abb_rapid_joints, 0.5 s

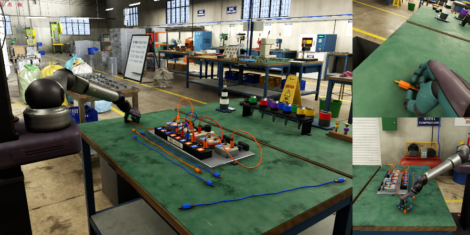R joints -68 89 -58 50 74 24 28, 607 545 -1, 1 40 -91, 100 -3 0, 9, tips 17 30 107, 18 64 108, 7 44 74, -10 40 66, -21 39 59. Torso joints 723. Base. Camera -91 -1014 510, 53 80 -27, 84 -55 0
MoveAbsJ [-67.8,89.4,-58.3,49.7,74.1,23.7,28.0], vmax, fine, tool0;
g_MoveTo 9.2;
Set_thumb [17.4,29.7,106.9];
Set_index [17.6,64.2,107.7];
Set_middle [6.6,43.6,73.9];
Set_ring [-10.0,40.3,66.2];
Set_little [-21.4,39.3,59.1];
Set_torso [723.0];
Set_base [0.0,0.0,0.0];

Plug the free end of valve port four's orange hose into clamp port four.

MoveAbsJ [-67.6,89.7,-58.0,49.3,73.6,23.4,28.4], vmax, fine, tool0;
g_MoveTo 2.8;
Set_thumb [17.5,34.2,106.2];
Set_index [18.6,59.2,107.7];
Set_middle [6.6,43.7,73.6];
Set_little [-21.5,39.5,58.5];
Set_torso [721.7];
Set_base [0.0,-0.1,0.0];
